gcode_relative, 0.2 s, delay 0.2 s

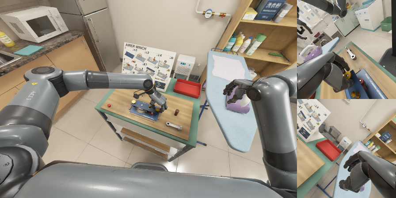R 461 -366 233, 0 1 -100, 99 -17 0, 38, tips 17 19 124, 26 74 125, 6 74 125, -13 40 67. L 461 -25 79, 0 2 -100, 34 94 1, 26, tips 17 -25 123, 25 -67 124, 6 -68 124, -14 -42 56. Camera 125 6 614, 61 5 -79, 8 -100 0

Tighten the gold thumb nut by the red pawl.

T1 G91 G1 X0.0 Y0.0 Z0.0 A0.0 B0.0 C0.0 S38.3
T2 G91 G1 X-1.2 Y-1.5 Z0.0 A0.0 B0.2 C15.3 S27.5
T2 M100 (ring) 0.1 0.9 2.1
